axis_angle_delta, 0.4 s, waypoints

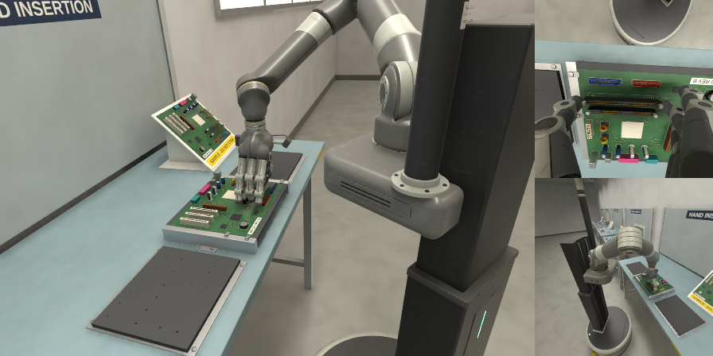R 463 114 80, 0 0 -100, -56 83 0, 132, tips 0 -81 175, 30 98 176, 0 75 178, -30 98 175. Base. Camera -322 658 575, 72 -53 -45, -61 -79 -6

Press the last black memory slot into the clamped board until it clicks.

position: 0.2 0.0 -0.5; rotation: 0.03 1.00 0.00 1.1; gripper: 11.8; thumb: 0.0 1.4 0.3; index: 0.0 0.0 0.0; middle: 0.0 -2.1 0.2; ring: 0.0 0.0 0.0
base: 0.0 0.0 0.0
